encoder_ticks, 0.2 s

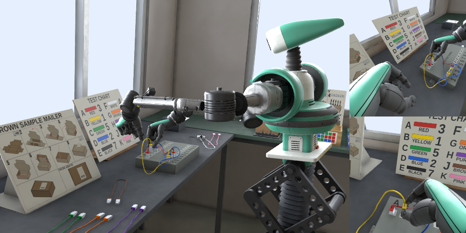R joints 55 6 -56 72 35 -51 56, 596 132 95, -5 53 -85, 99 11 1, 1, tips 14 35 125, 16 58 126, 7 44 65, -10 42 57, -21 41 53. L joints 91 81 -91 84 133 -59 -23, 500 375 201, -17 -48 -86, -93 37 -2, 9, tips 15 -29 124, 15 -64 125, 7 -44 74, -10 -41 66, -21 -39 59. Torso joints 262. Base. Camera -427 1721 635, 49 -85 -21, -86 -51 6
2677,2122,1416,2872,2444,1462,2684,1,14,35,125,16,58,126,7,44,65,-10,42,57,-21,41,53,3082,2971,1015,3004,3556,1378,1784,9,15,-29,124,15,-64,125,7,-44,74,-10,-41,66,-21,-39,59,262,0,0,2048

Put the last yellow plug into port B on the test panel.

2653,2124,1410,2897,2365,1468,2747,0,15,46,122,17,49,123,7,44,65,-10,42,58,-21,41,53,3082,2972,1015,3004,3557,1378,1784,9,15,-30,124,15,-64,125,7,-44,74,-10,-41,65,-21,-39,59,262,0,0,2048
